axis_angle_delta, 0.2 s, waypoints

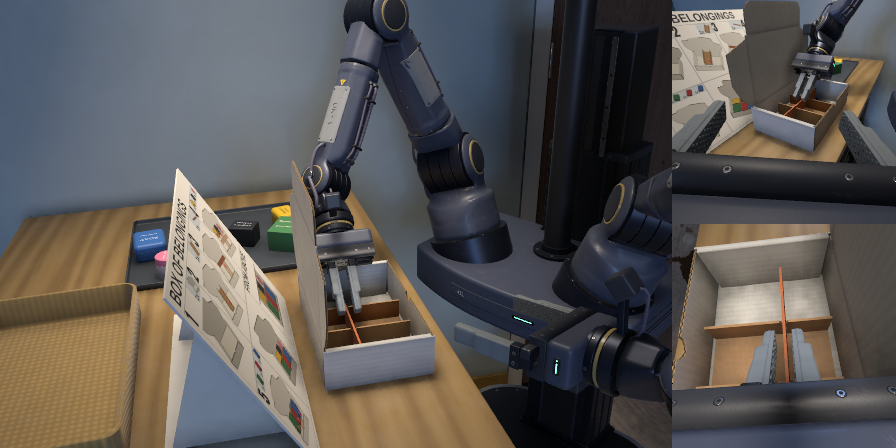R 475 -71 57, 40 65 -65, 85 -53 0, 14. L 509 221 173, 3 -100 -7, -99 -2 -13, 110. Base. Camera 1075 589 586, -61 -69 -40, -74 67 -4

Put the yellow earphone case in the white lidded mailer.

right position: -1.0 -1.0 2.7; rotation: 0.85 0.53 0.10 0.3
left position: 0.0 0.0 0.0; rotation: 0.59 -0.80 0.11 0.1
base: 0.0 0.0 0.0
